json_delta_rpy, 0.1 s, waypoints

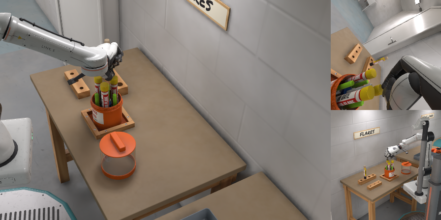R 522 191 238, 43 27 -86, -12 96 25, 0, tips 30 63 114, 25 71 172, 9 62 106, -14 57 94, -32 55 85. Camera 409 -1142 1192, 18 74 -65, 98 -20 5

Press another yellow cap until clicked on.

{"arm": {"position": {"x": -5.5, "y": -6.3, "z": 14.2}, "rotation": {"roll": -0.2, "pitch": 0.4, "yaw": 0.4}, "thumb": {"thumb_x": 0.8, "thumb_y": 0.2, "thumb_z": -0.1}, "index": {"index_x": -2.3, "index_y": -12.2, "index_z": -4.1}, "middle": {"middle_x": 0.0, "middle_y": -0.1, "middle_z": -0.7}, "ring": {"ring_x": 0.2, "ring_y": -0.1, "ring_z": 0.3}, "little": {"little_x": 0.0, "little_y": 0.0, "little_z": -0.1}}}
